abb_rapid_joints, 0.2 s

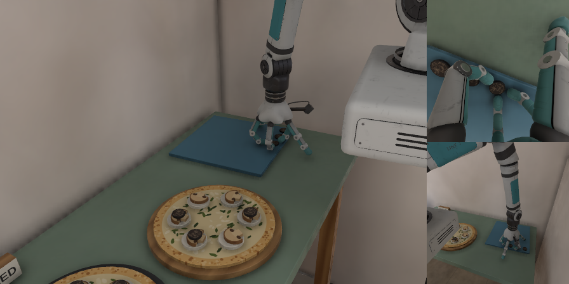R joints 39 57 108 0 15 -98, 419 -289 11, 0 0 -100, 52 85 0, 35, tips 0 -26 132, 111 -36 131, 15 21 132, -15 21 132, -113 -36 129. Torso joints 859. Base. Camera 107 694 574, 41 -78 -47, -89 -44 -5
MoveAbsJ [38.9,57.4,107.6,0.3,14.9,-97.5], vmax, fine, tool0;
g_MoveTo 35.3;
Set_thumb [0.0,-25.8,132.2];
Set_index [111.1,-36.3,130.8];
Set_middle [15.0,20.5,132.2];
Set_ring [-15.0,20.9,132.2];
Set_little [-112.7,-36.3,129.2];
Set_torso [859.2];
Set_base [0.0,0.0,0.0];

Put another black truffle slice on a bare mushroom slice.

MoveAbsJ [38.9,57.7,107.5,0.2,14.9,-97.5], vmax, fine, tool0;
g_MoveTo 22.4;
Set_thumb [0.0,-17.8,132.2];
Set_index [112.6,-37.0,129.2];
Set_middle [10.0,14.5,132.2];
Set_ring [-11.0,14.9,132.2];
Set_little [-112.4,-36.0,129.4];
